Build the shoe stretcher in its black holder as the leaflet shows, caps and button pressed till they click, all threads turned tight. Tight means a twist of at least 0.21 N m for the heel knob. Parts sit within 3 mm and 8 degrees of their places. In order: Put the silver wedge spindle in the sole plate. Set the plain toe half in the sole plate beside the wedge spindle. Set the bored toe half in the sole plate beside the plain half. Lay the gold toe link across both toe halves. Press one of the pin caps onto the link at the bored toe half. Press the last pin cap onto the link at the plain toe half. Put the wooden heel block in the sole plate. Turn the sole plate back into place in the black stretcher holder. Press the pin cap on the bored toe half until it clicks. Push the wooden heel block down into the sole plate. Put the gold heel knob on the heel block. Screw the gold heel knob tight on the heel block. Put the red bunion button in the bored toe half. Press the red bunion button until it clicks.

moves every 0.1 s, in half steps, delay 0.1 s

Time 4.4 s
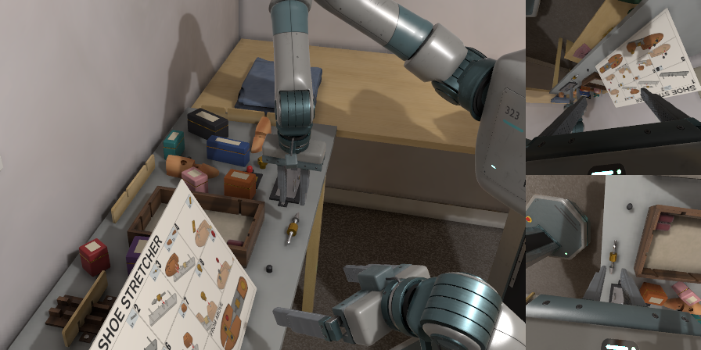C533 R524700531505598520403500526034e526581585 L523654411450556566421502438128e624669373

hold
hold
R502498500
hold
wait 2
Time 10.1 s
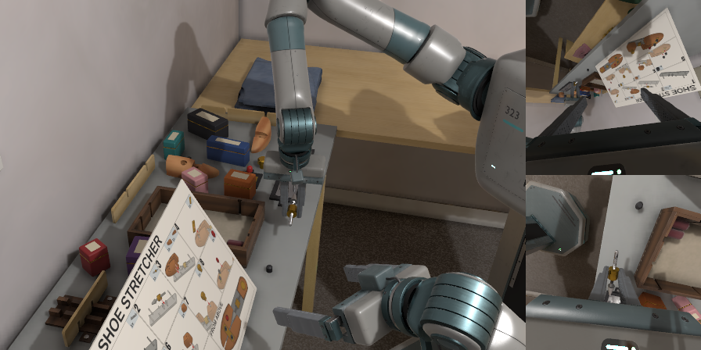C533 R523707532503598520401499516022e523586582 L523654411450556566421502438128e624669373

R491462513493562511500
R491476511493568511500e517492535
R493482509493570511500e514496533
R493482509493570511500e514496531
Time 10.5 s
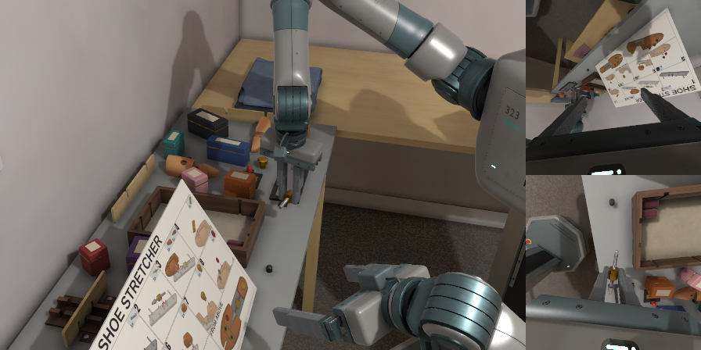C533 R522700535503599514413496550022e528581591 L523654411450556566421502438128e624669373

R493482509493568509500e514496527
R493484511493568509500e514496527
R493486511492568507500
R493488511492570507500
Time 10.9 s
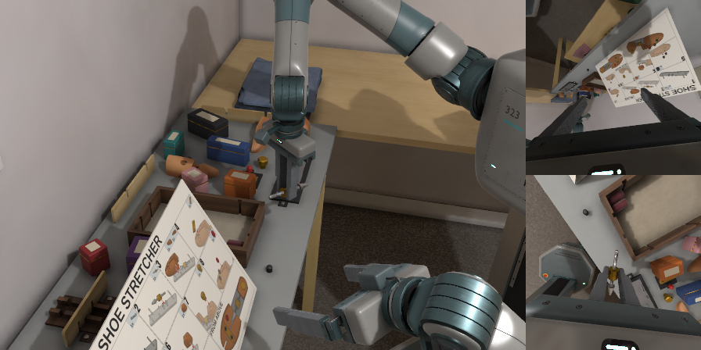C533 R520698536503600508441495581022e531581598 L523654411450556566421502438128e624669373

R493486511492570505500
R493486511492570503500
R493486511492570503500
R491488511494570500500
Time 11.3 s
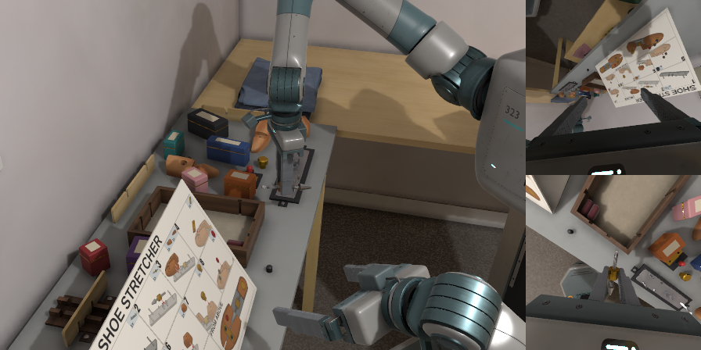C533 R518696538503600502480498598022e534580603 L523654411450556566421502438128e624669373

R491490511494570500500
R491490511492570499500
R493490513492568499500
R491490513492568497500
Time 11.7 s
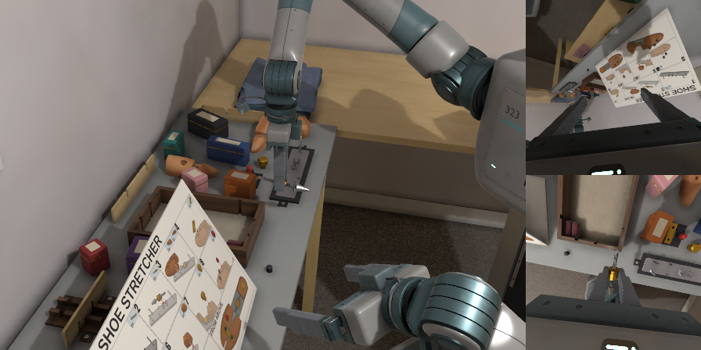C533 R516695540503600497522503597022e537579608 L523654411450556566421502438128e624669373

R491490513494568496500e514506525
R491490513494570494500e514506525
R491490513492570495500e516504525
R491490513491570493500
